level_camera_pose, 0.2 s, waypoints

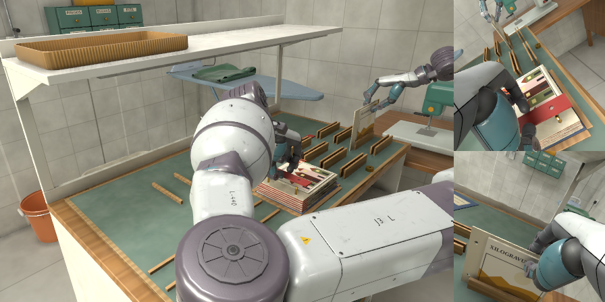R 527 383 1122, -33 94 5, -68 -27 69, 0, tips 25 66 146, 30 84 156, 5 84 154. L 143 432 752, 5 100 -2, -71 2 -71, 9, tips 24 -36 133, 26 -77 135, 9 -55 81. Base. Camera 519, -1 43 90, 100 2 0
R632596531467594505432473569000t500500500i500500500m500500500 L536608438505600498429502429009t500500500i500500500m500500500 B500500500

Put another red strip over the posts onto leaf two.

R632596531468594505432474569000t500514492i500485496m500492497 L535609438505600498429502429000t500497499i500504499
